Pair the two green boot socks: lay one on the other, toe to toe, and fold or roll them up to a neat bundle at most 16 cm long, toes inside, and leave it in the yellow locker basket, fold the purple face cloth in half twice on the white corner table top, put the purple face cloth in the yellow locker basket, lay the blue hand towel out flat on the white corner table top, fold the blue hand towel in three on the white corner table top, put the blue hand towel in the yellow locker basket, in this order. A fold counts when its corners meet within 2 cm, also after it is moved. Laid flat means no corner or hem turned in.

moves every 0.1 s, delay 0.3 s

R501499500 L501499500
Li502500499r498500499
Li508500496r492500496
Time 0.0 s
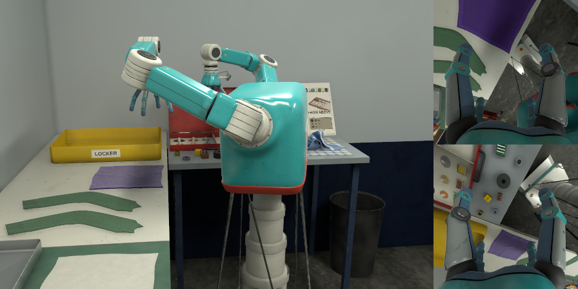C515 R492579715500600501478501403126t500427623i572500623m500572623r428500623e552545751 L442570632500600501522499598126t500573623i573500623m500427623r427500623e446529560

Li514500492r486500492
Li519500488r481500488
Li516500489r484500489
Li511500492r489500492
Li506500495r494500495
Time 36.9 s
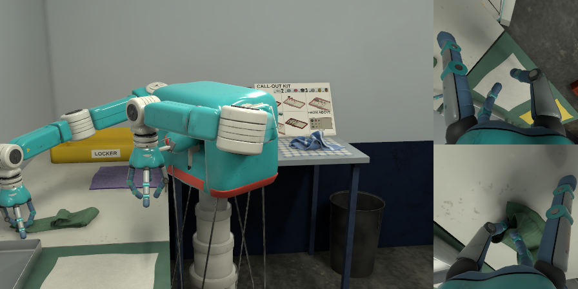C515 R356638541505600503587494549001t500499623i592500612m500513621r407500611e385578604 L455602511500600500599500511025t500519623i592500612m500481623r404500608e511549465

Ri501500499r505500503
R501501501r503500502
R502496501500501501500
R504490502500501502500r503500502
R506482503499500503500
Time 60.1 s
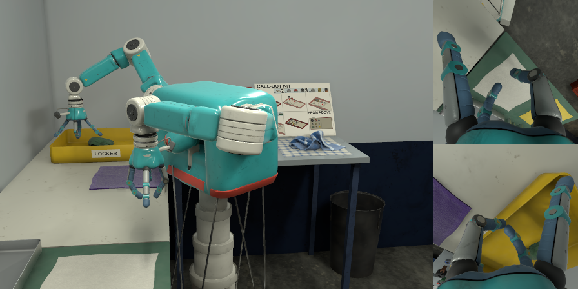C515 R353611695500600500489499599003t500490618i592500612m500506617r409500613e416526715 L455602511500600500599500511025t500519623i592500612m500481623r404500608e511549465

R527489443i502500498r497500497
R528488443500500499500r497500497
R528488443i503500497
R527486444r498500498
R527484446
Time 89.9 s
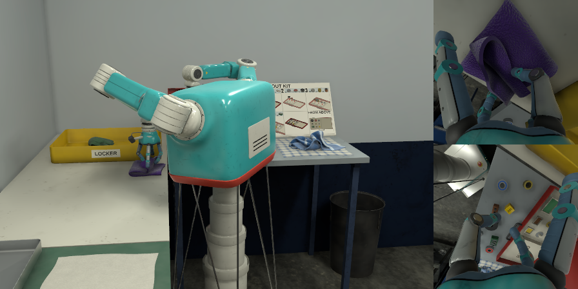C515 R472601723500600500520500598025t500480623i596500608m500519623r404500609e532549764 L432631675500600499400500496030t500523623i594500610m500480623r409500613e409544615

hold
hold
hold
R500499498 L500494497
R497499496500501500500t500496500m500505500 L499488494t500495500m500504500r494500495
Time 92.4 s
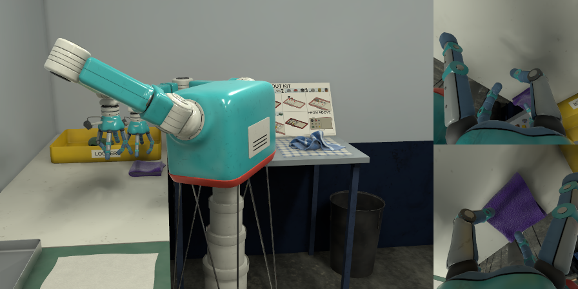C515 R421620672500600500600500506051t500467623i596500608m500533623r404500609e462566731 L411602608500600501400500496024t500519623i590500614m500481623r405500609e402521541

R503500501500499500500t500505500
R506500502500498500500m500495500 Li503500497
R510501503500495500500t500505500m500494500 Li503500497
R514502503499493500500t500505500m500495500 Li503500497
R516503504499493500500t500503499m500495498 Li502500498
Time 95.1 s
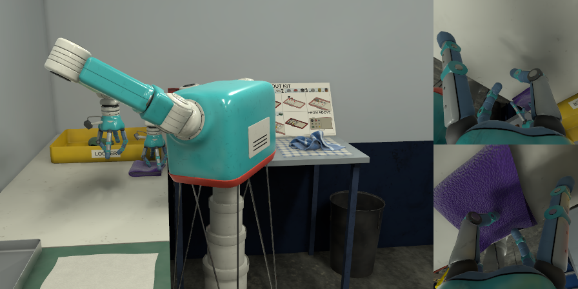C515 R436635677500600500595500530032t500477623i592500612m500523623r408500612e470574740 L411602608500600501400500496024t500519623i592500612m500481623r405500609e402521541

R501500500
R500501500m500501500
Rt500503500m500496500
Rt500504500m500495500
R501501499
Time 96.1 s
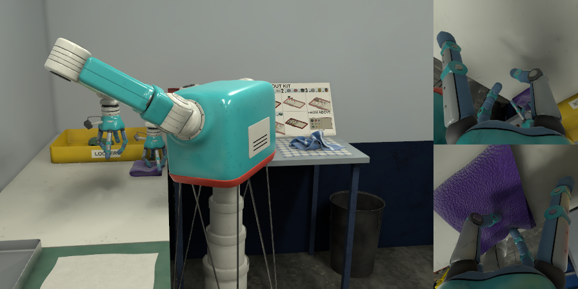C515 R436636676500600500595500530024t500481623i592500612m500519623r408500612e470575740 L411602608500600501400500496024t500519623i592500612m500481623r405500609e402521541

Rt500506499m500493499
Rt500507499m500492499
Rt500507497m500489495
Rt500519489i502500499m500472482r498500499
Rt500528479i499500501m500461465r501500501
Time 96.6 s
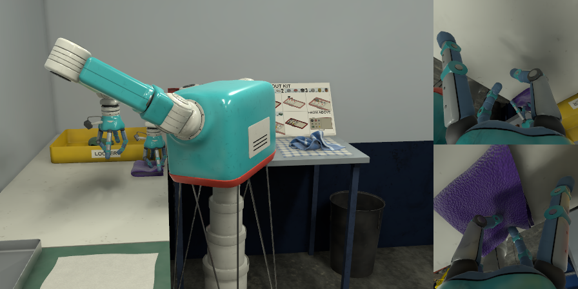C515 R436636676500600500595500530016t500485624i592500612m500514625r408500612e470575740 L411602608500600501400500496024t500519623i592500612m500481623r405500609e402521541

Rt500528477i496500503m500461462r504500503
Rt500526479i494500504m500464464r506500504
Rt500525480i494500504r506500504
Ri494500504r506500504
Ri494500504m500464465r506500504
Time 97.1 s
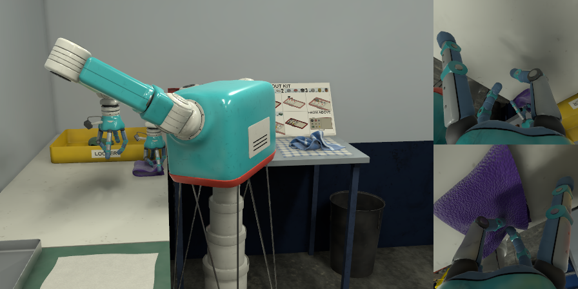C515 R436636676500600500595500530002t500492621i591500613m500508622r409500613e470575740 L411602608500600501400500496024t500519623i592500612m500481623r405500609e402521541

Ri494500503r506500503
Ri495500503r505500503
Ri496500502r504500502
R500498500i496500502r504500502
R500495500i497500501
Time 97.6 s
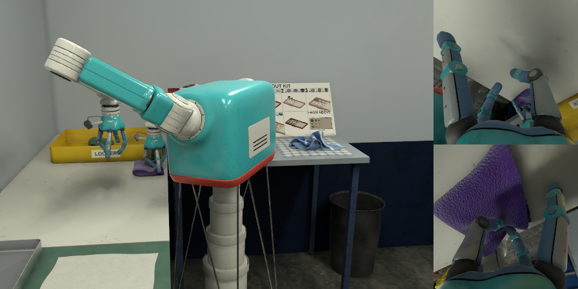C515 R436636676500600500595500530002t500492621i581500619m500508622r419500619e470575740 L411602608500600501400500496024t500519623i592500612m500481623r405500609e402521541

R500491500
R501488500i498500501r502500501
R503488501500499500500r502500501
R505490502
R508493502
R509496502
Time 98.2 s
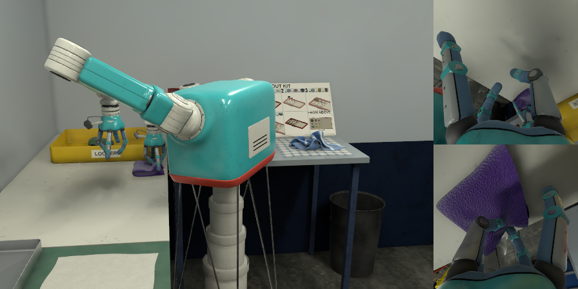C515 R436633676500600500595500530002t500492621i577500621m500507621r423500621e470573740 L411602608500600501400500496024t500519623i592500612m500481623r405500609e402521541

R508497502
R506497502t500524482m500466468
R505498501t500522484m500468471
R504499501t500521485m500469473
R503499501t500516489i504500498m500475480r496500498
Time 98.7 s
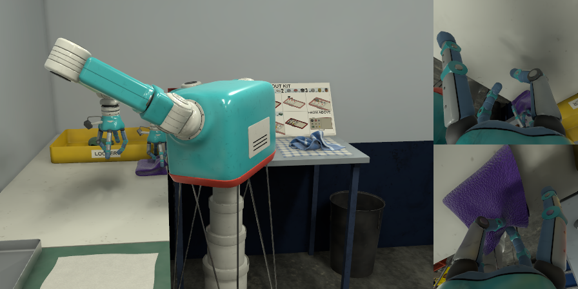C515 R439630678500600500595500531002t500492621i576500622m500507621r424500622e472572742 L411602608500600501400500496024t500519623i592500612m500481623r405500609e402521541

R503499500t500504497i512500493m500491494r488500493
R504498500t500495502i516500490m500505501r485500491
R504498500t500494502i512500493m500508501r489500493
R504499501t500490502i511500492m500511501r489500492
R504499501t500494501i507500494m500508501r492500494
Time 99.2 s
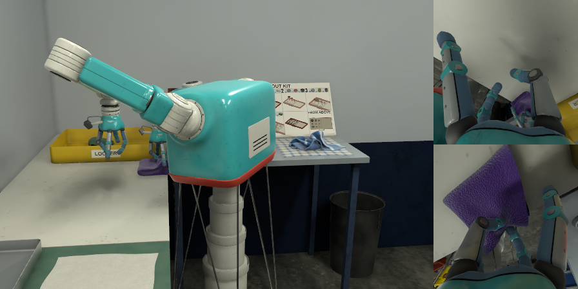C515 R441630678500600500595500531003t500491621i579500620m500508622r421500620e473571743 L411602608500600501400500496024t500519623i592500612m500481623r405500609e402521541

R504499501t500494500m500507500
R504498501i503500497m500504500
Rt500495500m500505500
R503498500
R503499500
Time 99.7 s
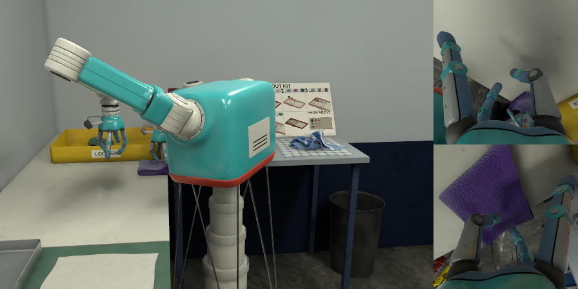C515 R443630679500600500595500531025t500481623i593500611m500519623r404500609e474571744 L411602608500600501400500496024t500519623i592500612m500481623r405500609e402521541

hold
hold
hold
R499493499
R496487498500501500500t500496500m500504500
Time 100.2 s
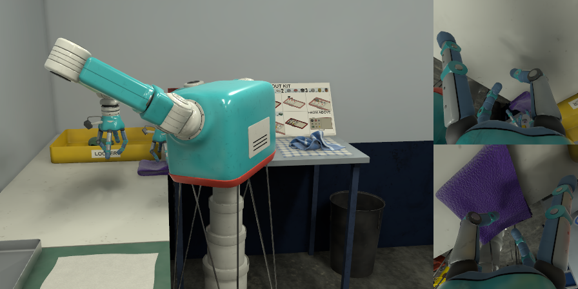C515 R444630679500600500595500531033t500476623i594500611m500523623r404500609e474571745 L411602608500600501400500496024t500519623i592500612m500481623r405500609e402521541

R487486495501504500500t500491500m500510500
R478488493501507500500m500509500
R467488489500513500500
R460487487500516500500
R465487488500513500500
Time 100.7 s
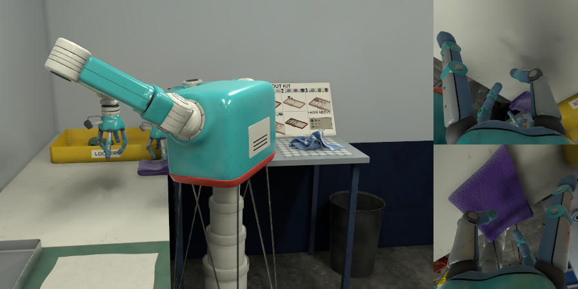C515 R440625678500600500596500527044t500471623i594500611m500528623r404500609e472569743 L411601608500600501400500496024t500519623i592500612m500481623r405500609e402521541

R476488492500508500500
R489493496500504500500
hold
hold
R501498500
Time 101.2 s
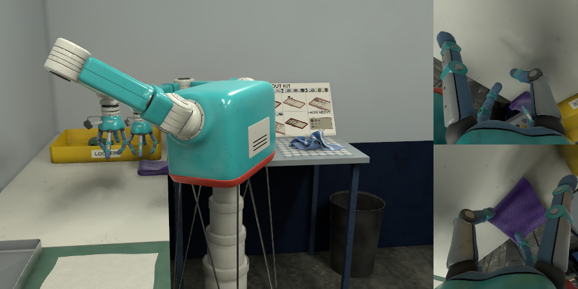C515 R423620673501600500600499506051t500468623i594500611m500532623r404500609e464566733 L411602608500600501400500496024t500519623i592500612m500481623r405500609e402521541

R501499500
R504503501500501501500
R508508502500502501500
R513515504500503500500
R515521505500504500500
R513523504500503501500
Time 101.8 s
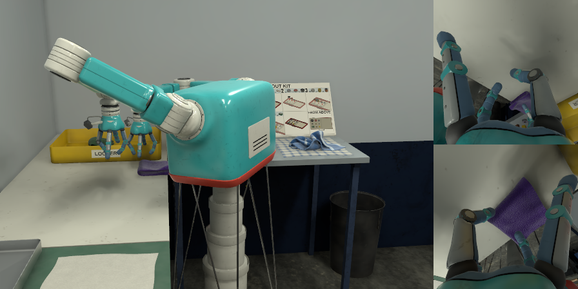C515 R424621673500600500600500505051t500468623i594500611m500533623r404500609e463566733 L411602608500600501400500496024t500519623i592500612m500481623r405500609e402521541

R509520502
R504514500
R502509500
R501504500
hold
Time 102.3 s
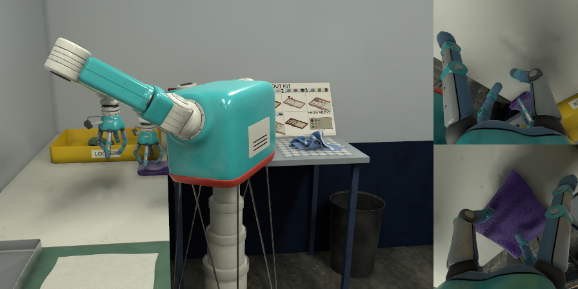C515 R430632675499600500600501500051t500468623i594500611m500533623r404500609e467573737 L411602608500600501400500496024t500519623i592500612m500481623r405500609e402521541

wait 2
R500500500
R500502500
R501503499
R501503499
R501504500
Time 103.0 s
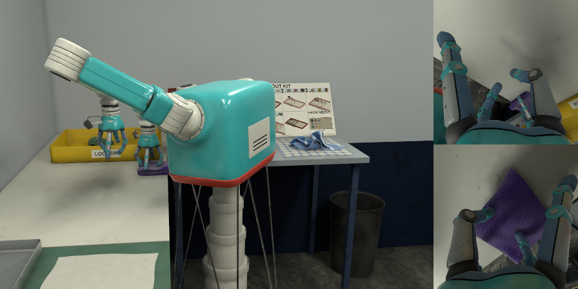C515 R430634675499600500600501500052t500467623i594500611m500533623r404500609e467574737 L411602608500600501400500496024t500519623i592500612m500481623r405500609e402521541

R500504500
R500503500
hold
R501502500t500499500
hold
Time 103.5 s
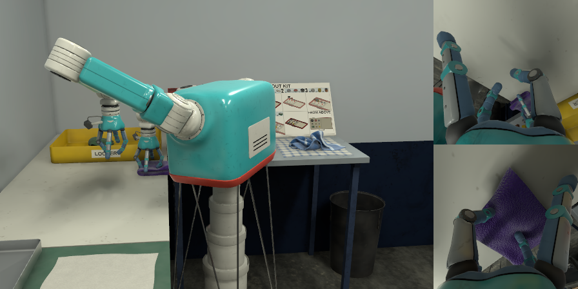C515 R430636675499600500600501501051t500468623i594500611m500533623r404500609e467576736 L411602608500600501400500496024t500519623i592500612m500481623r405500609e402521541

R501503500m500501501
Rt500504500m500497501
Rm500496501
Rt500504500
Rt500504500m500495500
R500503500t500504500m500495500
Rt500504500m500495500
Rt500504500i502500498
Rt500504500m500495500
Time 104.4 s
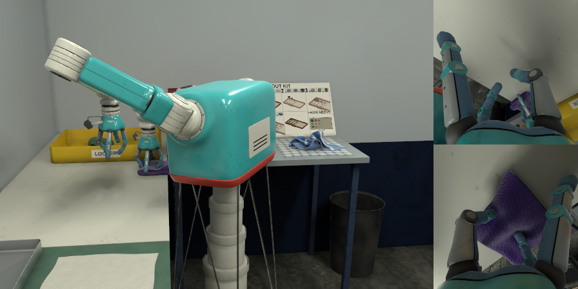C515 R430636675499600500600501501046t500471623i594500611m500531623r404500609e467576736 L411602608500600501400500496024t500519623i592500612m500481623r405500609e402521541

Rt500504500
Rt500504500
Rt500504500m500501500
Rt500504500
Rt500505500
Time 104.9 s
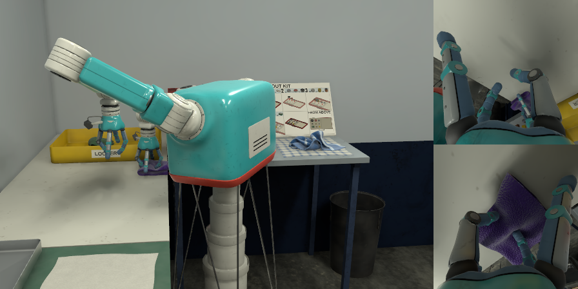C515 R430636675499600500600501501035t500478623i593500611m500526623r404500609e467576736 L411602608500600501400500496024t500519623i592500612m500481623r405500609e402521541

Rt500505500m500502501
Rt500505500
Rt500505500m500502501
R502503500t500505500
Rt500506500
Rt500512494i502500498m500484495r501500501
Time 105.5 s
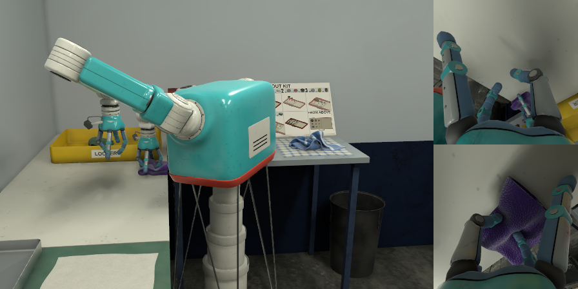C515 R429636675499600500600501500031t500483623i593500611m500528622r404500609e467576736 L411602608500600501400500496024t500519623i592500612m500481623r405500609e402521541

Rt500522485i499500500m500468484r503500503
Rt500529476i497500503m500458472r506500505
Rt500524480i496500503m500464475r507500505
Rt500522482i496500503m500467477r506500504
Rt500522483i496500503m500468478r505500504
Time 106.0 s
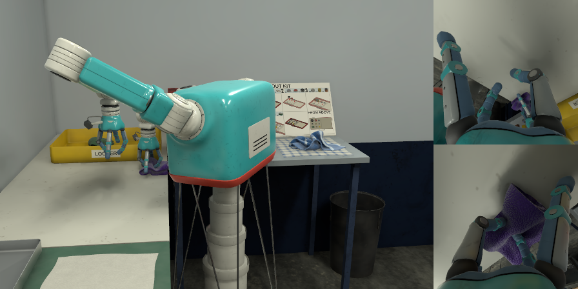C515 R430637675499600500600501501014t500492620i591500613m500520620r406500610e467576736 L411602608500600501400500496024t500519623i592500612m500481623r405500609e402521541

Ri495500503r506500504
Ri497500502
R501496500
R501490501i497500502r504500502
R500483501500501499500t500522482m500467477r504500502
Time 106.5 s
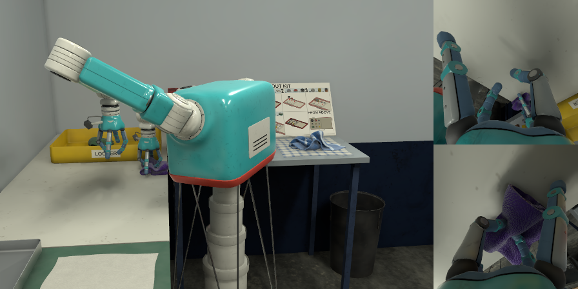C515 R430637675499600500600501501012t500493619i585500617m500519619r415500617e467576736 L411601608500600501400500496024t500519623i592500612m500481623r405500609e402521541

R500478500i498500501r504500502
R500479500t500523482r504500502
R501485500m500467476r504500502
R501492500i499500501
Ri498500501
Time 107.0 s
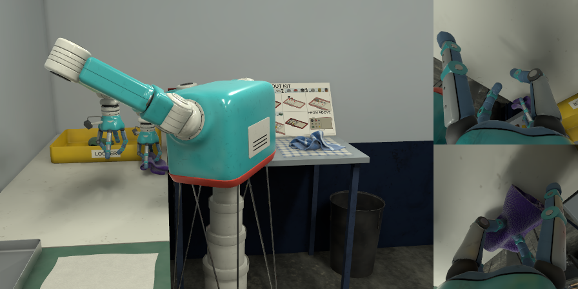C515 R430630675500600500600500500011t500493620i582500619m500518620r421500620e467573737 L411602608500600501400500496024t500519623i592500612m500481623r405500609e402521541

Rt500523481i498500501r502500501
Ri501500499
R501497500i500500499r501500500
R500491502i499500500
R499482505i497500501
R498467509i495500502
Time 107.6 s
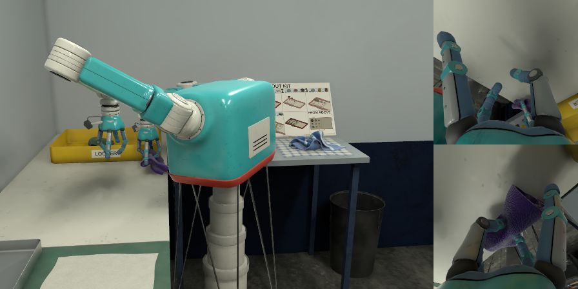C515 R430627675500600500600500500011t500494620i580500620m500518620r424500622e467570737 L411602608500600501400500496024t500519623i592500612m500481623r405500609e402521541

R497455513501500500500
R495450518501498500500
R493452523501494500500
R490459533502484501500
R489467540503475501500
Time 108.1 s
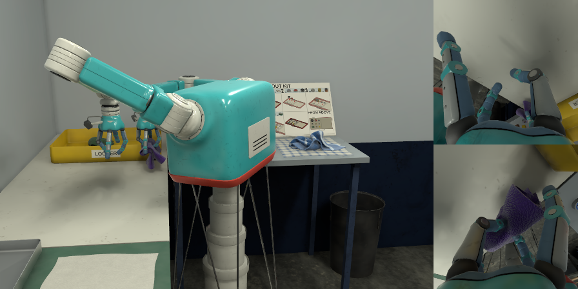C515 R429614679500600500600500500011t500494620i576500621m500518620r425500622e468563739 L411602608500600501400500496024t500519623i592500612m500481623r405500609e402521541

R487475546504471501500
R486482549504470501500
R485490552504470501500
R485496553504471501500
R484499555505471501500
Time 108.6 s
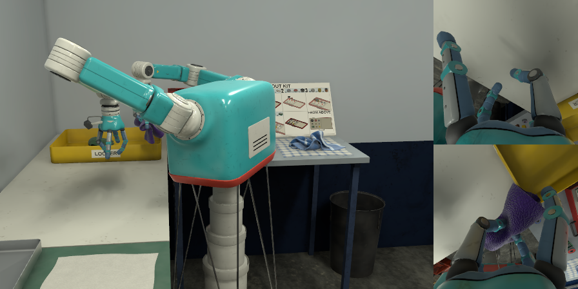C515 R423594698498600504595500532011t500494620i575500622m500518620r425500622e475552745 L411602608500600501400500496024t500519623i592500612m500481623r405500609e402521541

R484499555505471500500
R485499555505471500500
R485499554505471500500
R485500554506471499500
R484502554506472499500
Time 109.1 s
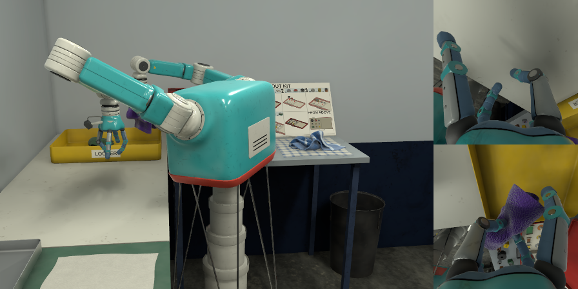C515 R414592727494599510565496576011t500494620i575500622m500518620r425500622e482552751 L411602608500600501400500496024t500519623i592500612m500481623r405500609e402521541

R484506553505474499500
R485510552505477499500
R486513550505479499500
R487514546505481499500
R490511535504485499500
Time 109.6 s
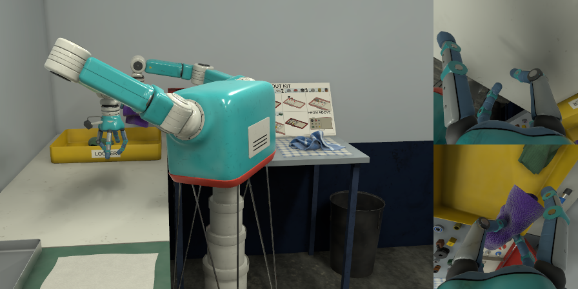C515 R406593757491598515521488597010t500494620i575500622m500518620r425500622e482553751 L411602608500600501400500496024t500519623i592500612m500481623r405500609e402521541

R494505522503490499500
R497501511
hold
R501499500501499501500
hold
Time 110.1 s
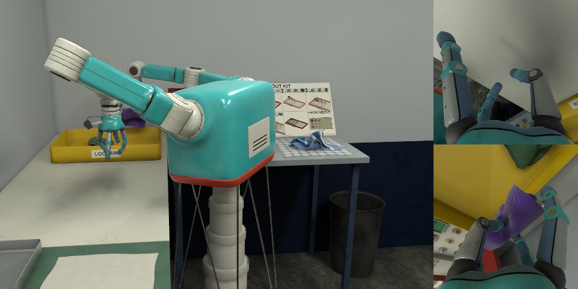C515 R399600778488598518492481598010t500494620i575500622m500518620r425500622e473556744 L411602608500600501400500496024t500519623i592500612m500481623r405500609e402521541

R501498499500499500500m500467475
hold
hold
hold
hold
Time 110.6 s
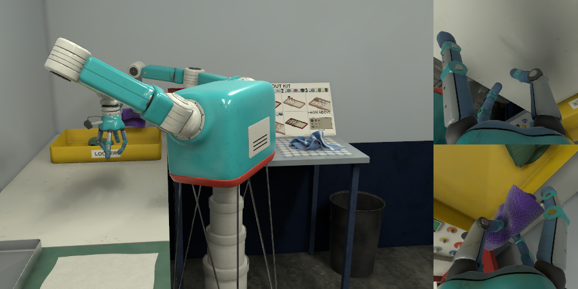C515 R399600779488598518491480598010t500494620i575500622m500518620r425500622e473556744 L411602608500600501400500496024t500519623i592500612m500481623r405500609e402521541

hold
hold
hold
hold
hold
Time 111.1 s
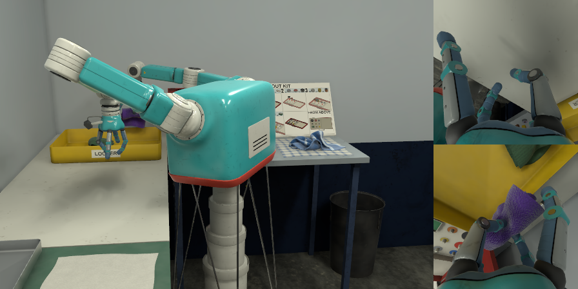C515 R399600779488598518491481598010t500494620i575500622m500518620r425500622e473556744 L411602608500600501400500496024t500519623i592500612m500481623r405500609e402521541

hold
hold
R501504496499499500500
R502511493498499500500
R503521490497499499500
